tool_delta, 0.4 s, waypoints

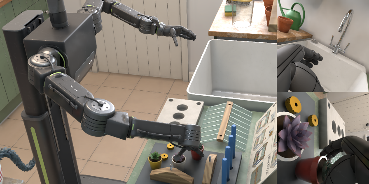R 125 991 1161, 47 86 20, -39 0 92, 59, tips 13 4 105, 20 76 106, 5 75 105, -8 33 56, -18 33 50. L 144 837 1738, 50 43 -76, -86 12 -50, 81, tips 13 10 103, 18 -89 104, 3 -90 105, -11 -90 102, -24 -88 86. Base. Camera 1043, -5 53 84, 100 8 0

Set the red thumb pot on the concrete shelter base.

R501500500500500500470t500513500i500490500m500495500r500500500l499500501 L500500500500500500500 B501500500
